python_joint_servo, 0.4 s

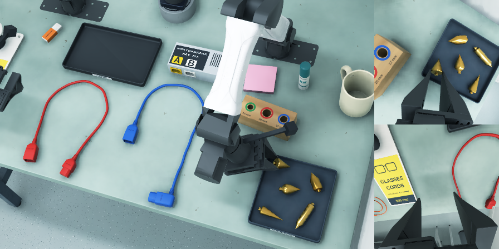R joints 1 25 75 81 92 1, 397 -296 116, -1 -3 -100, -1 100 -3, 75. L joints 4 27 97 65 112 -67, 391 379 43, -12 38 -92, 96 30 -1, 26. Camera 889 510 1271, -39 -26 -89, -32 94 -13
right.servo_j([0.023, 0.442, 1.307, 1.408, 1.598, 0.017])
right.gripper.move(0.075)
left.servo_j([0.065, 0.467, 1.691, 1.143, 1.949, -1.176])
left.gripper.move(0.026)

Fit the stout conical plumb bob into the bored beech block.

left.servo_j([-0.025, 0.274, 1.725, 1.192, 1.710, -1.237])
left.gripper.move(0.016)
